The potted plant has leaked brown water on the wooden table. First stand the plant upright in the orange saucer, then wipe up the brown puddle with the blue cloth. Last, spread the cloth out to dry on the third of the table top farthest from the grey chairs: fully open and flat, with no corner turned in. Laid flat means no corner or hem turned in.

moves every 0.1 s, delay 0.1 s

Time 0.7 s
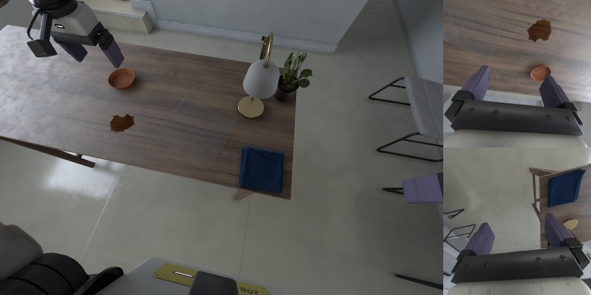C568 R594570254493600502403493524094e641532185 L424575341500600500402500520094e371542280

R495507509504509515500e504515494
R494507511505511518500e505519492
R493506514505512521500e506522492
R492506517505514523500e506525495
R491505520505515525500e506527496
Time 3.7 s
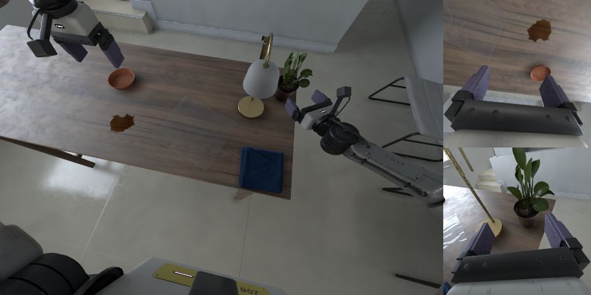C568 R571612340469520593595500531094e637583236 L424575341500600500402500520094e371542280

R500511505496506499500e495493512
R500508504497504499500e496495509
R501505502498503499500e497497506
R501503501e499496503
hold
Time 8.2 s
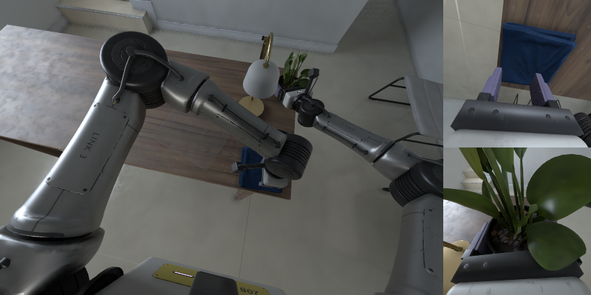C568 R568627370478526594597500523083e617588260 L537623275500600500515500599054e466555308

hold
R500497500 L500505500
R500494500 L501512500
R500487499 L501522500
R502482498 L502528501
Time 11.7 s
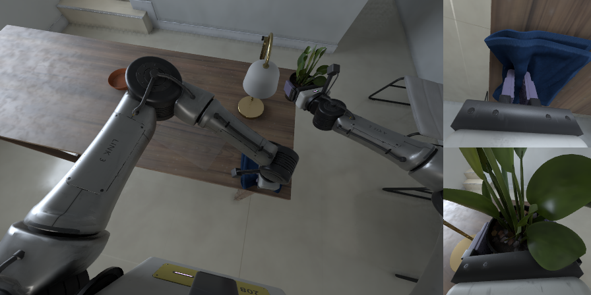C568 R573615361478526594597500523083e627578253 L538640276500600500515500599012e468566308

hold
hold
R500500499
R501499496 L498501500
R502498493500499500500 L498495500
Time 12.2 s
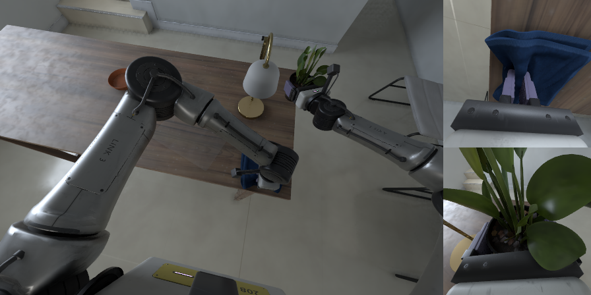C568 R573615361478526594597500523083e627578253 L538640276500600500515500599012e468566308

R504496487500498500500 L498485501e499487500
R507495481501497500500 L498474502
R509493476501497500500 L497464504
R510494472500496500500 L496460504
R509492470500495500500 L493458504500498500500
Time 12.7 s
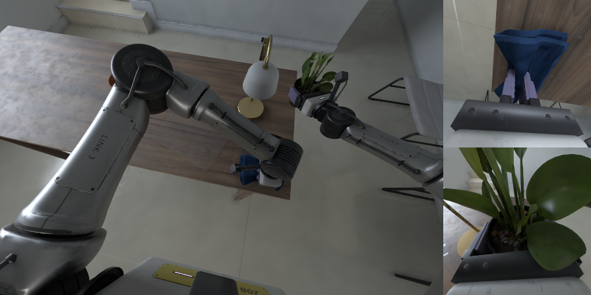C568 R576613352474525593596500527083e632577246 L536629277501600500515500599012e465561309

R510493468500494500500 L490461505500495501500
R509493466500494500500 L484464507500490501500
R508493463500494500500 L478468509500486500500e473477501
R507494459500493500500 L469472511500481500500e464477501
R506495456500492500500 L463475512500476500500e459480500
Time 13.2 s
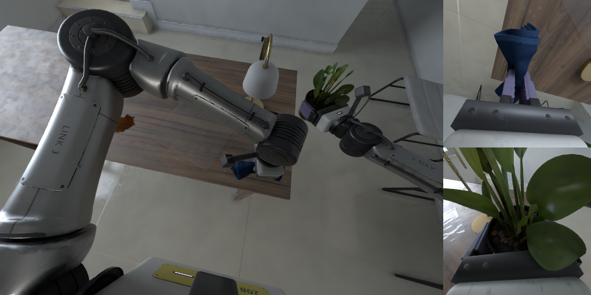C568 R581609334465526590593500536083e641573230 L529610280501600500500500600012e456548310

R505496455500491500500 L460478514500472500500e455482499
R504497455500491500500 L458483515499470501500
R503498456500491500500 L457487517499469501500
R501498458500491500500 L458490518500469500500
R499498460500492500500 L459493520500469500500
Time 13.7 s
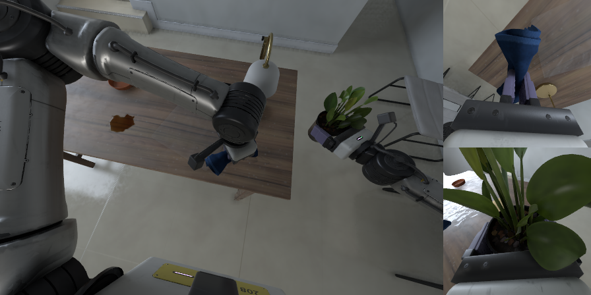C569 R583607311452526584587500550083e647572208 L508600288500600500452500588012e432539309

R498499463500493500500 L462496520500470501500
R498500469500494500500 L468498518500474501500e466495490
R499500476500495500500 L475499514500480500500
R499500480500495501500 L479499513500483500500
R498500479500495501500 L478500514500482500500
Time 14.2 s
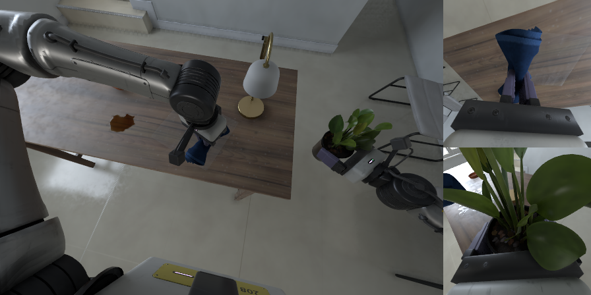C569 R582607295443526578581499559083e647572191 L491599296501600500419501559012e412538304

R497501474500495500500 L473500517500477501500
R497500473500495500500 L471500516500476501500
R498499478501496500500 L477500513500481500500
R499500487501497500500 L486500509501488500500
R500500495
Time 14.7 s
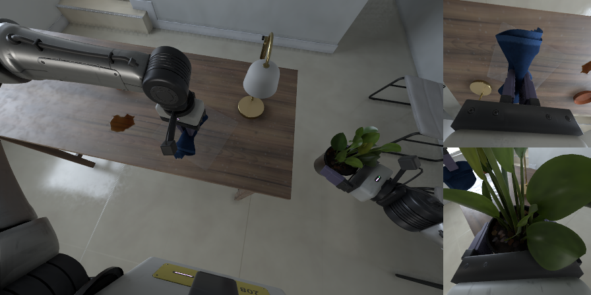C569 R581607283437526573576500565083e647568182 L479599303500600500404500528012e399539300

R500500499 L499500501500498500500
hold
L500500500500499500500
B500501500
B500505500
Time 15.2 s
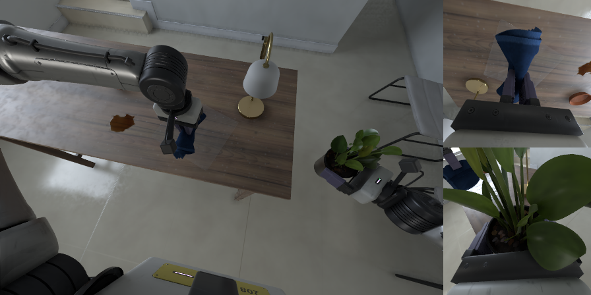C569 R581607282436526573575500566083e647567181 L478599304500600500403500526012e397540299

B500512500
B500521500
B500529500
B501537500
B501544500
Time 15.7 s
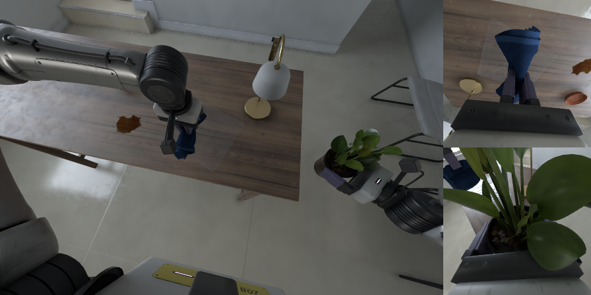C569 R581607282436526573575500566083e648567181 L478599304500600500403500526012e399539299

L499499501500499500500 B500550500
B500556500
B501562500
B501566500
B501570500
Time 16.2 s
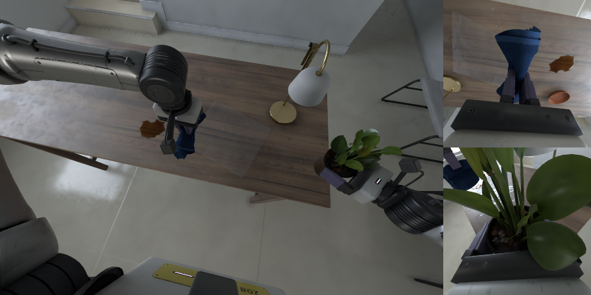C569 R581607282436526573575500566083e650567180 L478599304500600500403500525012e400539298

B501573500
B500575500
B500576500
B501576500
B501576500
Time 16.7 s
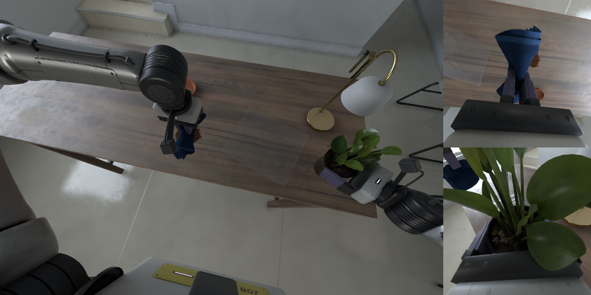C569 R581607282436526573575500566083e650567180 L478599304500600500403500525012e401539298

B501574500
B501572500
B501568500
B500564500
B500559500
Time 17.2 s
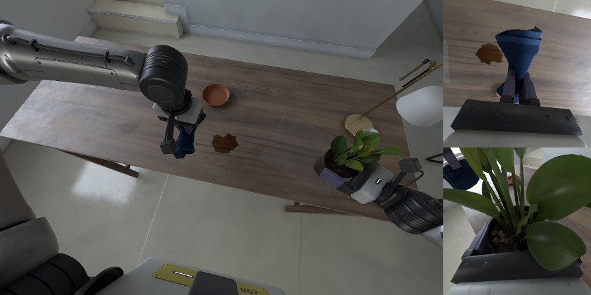C568 R581607282436526573575500566083e650567180 L478599304500600500403500525012e401539298

B501553500
B501547501
B500541501
B500533500
B501525499
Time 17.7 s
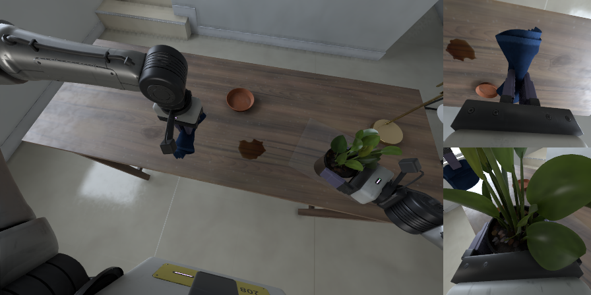C568 R581607282436526573575500566083e648567180 L478599304500600500403500525012e399540298

B500517500
B500509500
hold
hold
hold
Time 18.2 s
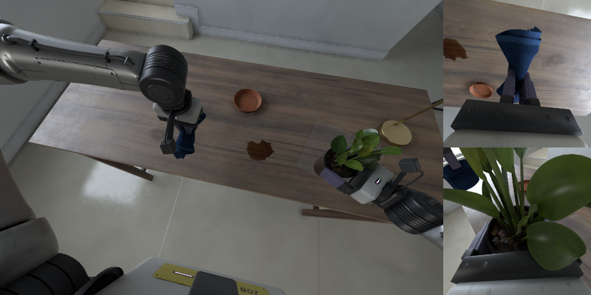C569 R581607282436526573575500566083e647567181 L478599304500600500403500525012e397539299

hold
hold
hold
hold
hold
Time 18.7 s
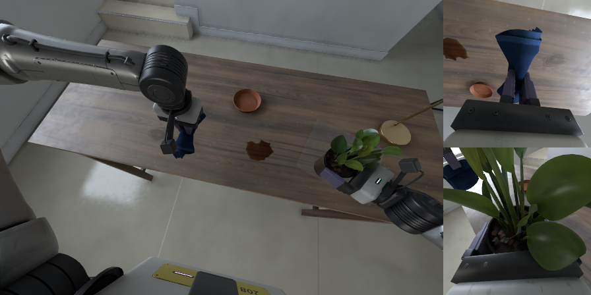C568 R581607282436526573575500566083e647567181 L478599304500600500403500525012e397539299

hold
hold
hold
hold
hold
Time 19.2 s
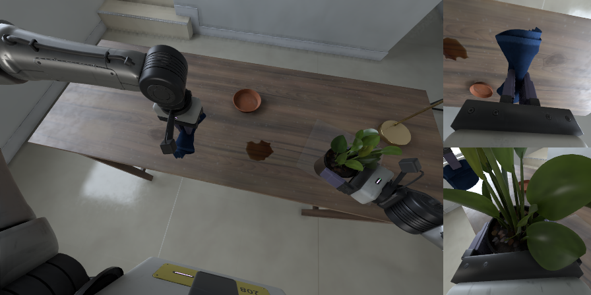C569 R581607282436526573575500566083e647567181 L478599304500600500403500525012e397539299

hold
hold
hold
hold
hold
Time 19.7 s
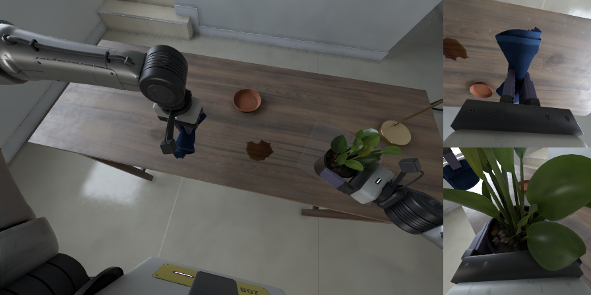C569 R581607282436526573575500566083e647567181 L478599304500600500403500525012e397539299

hold
hold
hold
hold
hold
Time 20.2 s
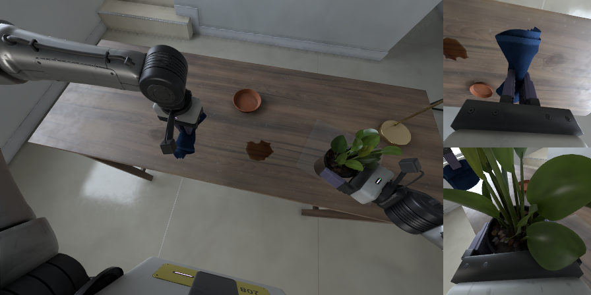C569 R581607282436526573575500566083e647567181 L478599304500600500403500525012e397539299

hold
hold
hold
hold
hold
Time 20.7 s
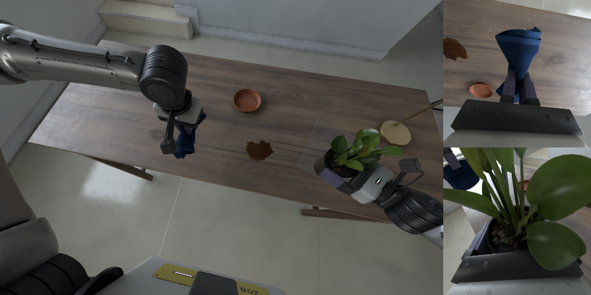C569 R581607282436526573575500566083e647567181 L478599304500600500403500525012e397539299

hold
hold
hold
hold
hold
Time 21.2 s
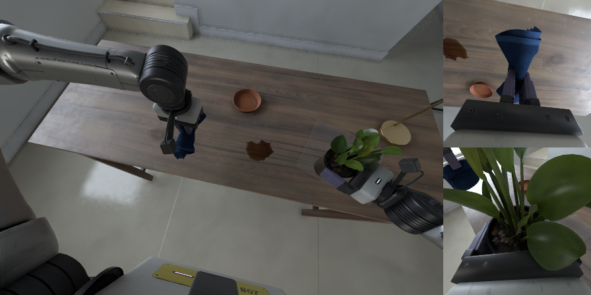C569 R581607282436526573575500566083e647567181 L478599304500600500403500525012e397539299

hold
hold
hold
hold
hold
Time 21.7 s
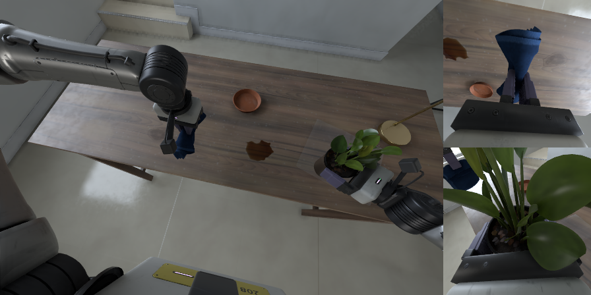C569 R581607282436526573575500566083e647567181 L478599304500600500403500525012e397539299

hold
hold
hold
R500500501
R497500505
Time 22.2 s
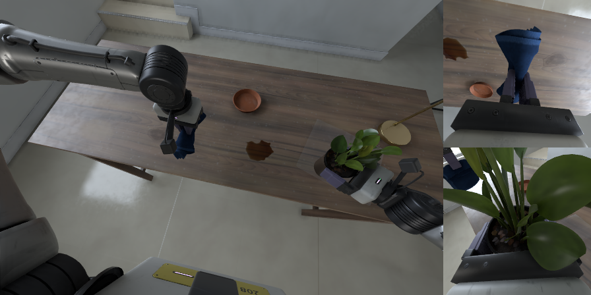C569 R581607282436526573575500566083e647567181 L478599304500600500403500525012e397539299

R493501510
R487502519
R483502525
R480501530
R479501531
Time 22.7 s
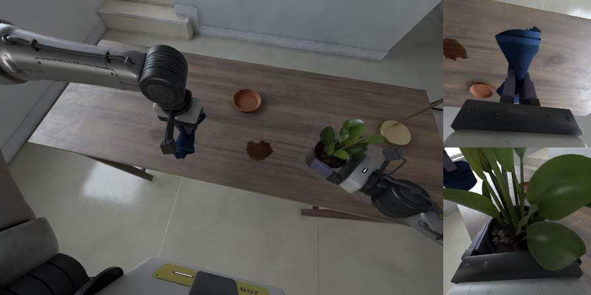C569 R575608291436526573575500566083e647572189 L478599304500600500403500525012e397539299

R479503531500499500500
R477504533
R472504540e491500557
R468504546
R466504549500499500500
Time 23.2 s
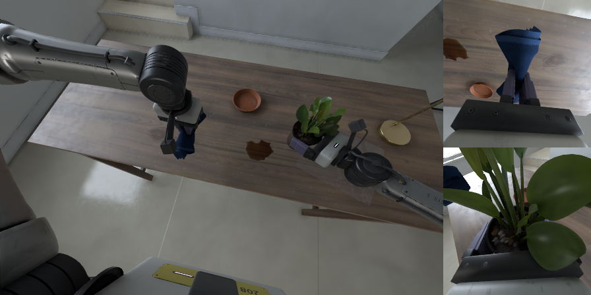C569 R563610309435526572574500567083e645575214 L478599304500600500403500525012e397539299

R466505548
R467505548
R467505548500500500500
R467505549
R466505548500500500500
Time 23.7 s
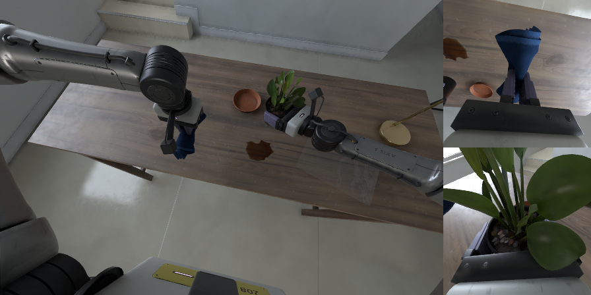C569 R545613334434526571573500568083e633576244 L478599304500600500403500525012e397540299

R466504548
R468505546500500500500
R472507542
R479512532
R488517519500500500500
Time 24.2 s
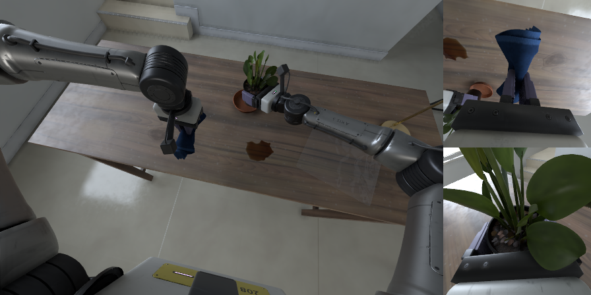C568 R529616357434526570573500568083e614580265 L478599304500600500403500525012e397540299

R496520508
R500520502
R501516500
R500510500
R500506500
